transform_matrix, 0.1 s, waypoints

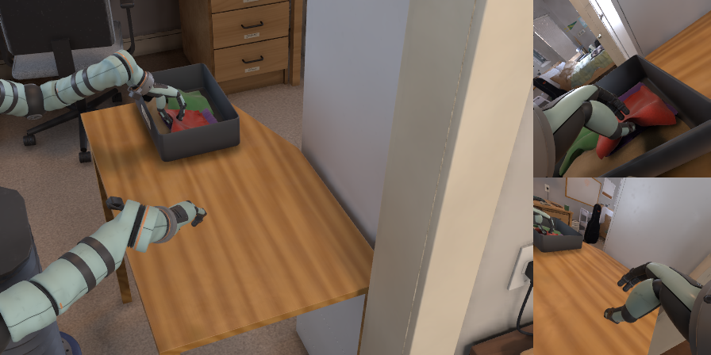R 482 -300 982, 4 45 -89, 95 25 17, 44, tips 12 11 105, 18 67 105, 3 68 105. L 613 234 870, 11 -19 -97, -99 -11 -9, 15, tips 13 -26 104, 18 -53 105, 3 -53 105. Base. Camera 282 -1249 1877, 29 72 -63, 93 -37 0
right matrix: -0.303 0.952 0.042 0.482 0.855 0.252 0.453 -0.300 0.420 0.173 -0.891 0.982; gripper: 0.044; thumb: 0.012 0.011 0.105; index: 0.018 0.067 0.105; middle: 0.003 0.068 0.105
left matrix: 0.092 -0.989 0.112 0.613 -0.975 -0.113 -0.194 0.234 0.204 -0.091 -0.975 0.870; gripper: 0.015; thumb: 0.013 -0.026 0.104; index: 0.018 -0.053 0.105; middle: 0.003 -0.053 0.105
base: 0.000 0.000 0.000

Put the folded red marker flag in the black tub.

right matrix: -0.303 0.952 0.042 0.481 0.855 0.252 0.453 -0.300 0.421 0.173 -0.890 0.981; thumb: 0.012 0.012 0.105; middle: 0.003 0.067 0.105
left matrix: 0.098 -0.991 0.087 0.612 -0.974 -0.114 -0.195 0.234 0.203 -0.065 -0.977 0.875; gripper: 0.022; thumb: 0.013 -0.023 0.104; index: 0.018 -0.056 0.105; middle: 0.003 -0.056 0.105
